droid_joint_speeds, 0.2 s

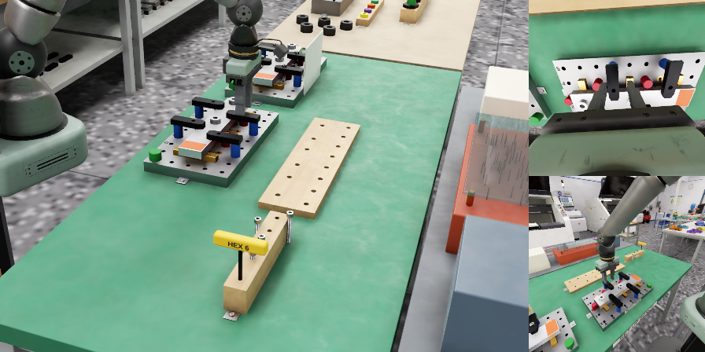R joints 26 27 -20 111 13 44 15, 389 -321 915, 0 0 -100, -93 -37 1, 37. Torso joints 500. Base. Camera -694 -1235 1547, 68 53 -50, 63 -78 3

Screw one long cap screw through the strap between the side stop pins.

[0.48, -0.03, 0.12, -0.10, -0.11, 0.10, -0.98, 0.66, 0.000, 0.000, 0.000, 0.00]
